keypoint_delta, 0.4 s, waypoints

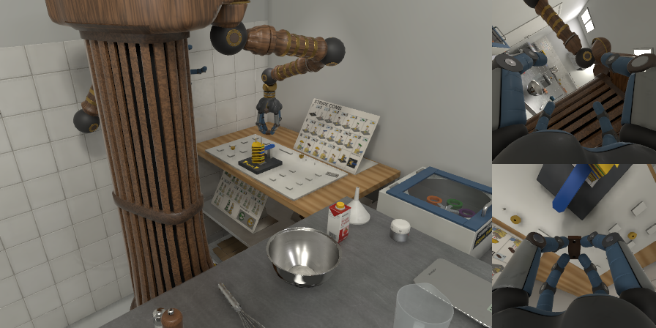R 105 703 1854, -1 100 3, -56 -3 83, 35, tips 0 -27 179, 29 1 179, 0 27 177, -26 0 178. L -258 326 1669, 66 -30 -69, 3 -90 43, 138, tips 0 79 179, 78 0 179, 0 -79 179, -78 0 179. Base. Camera 1714, -1 44 90, 100 2 0

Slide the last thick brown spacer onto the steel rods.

R470450425501500526493501472t500503498i494495498m499499499r501501499 L500500500500496502499505498t500500500i500500500m500500500r500500500 B500500500
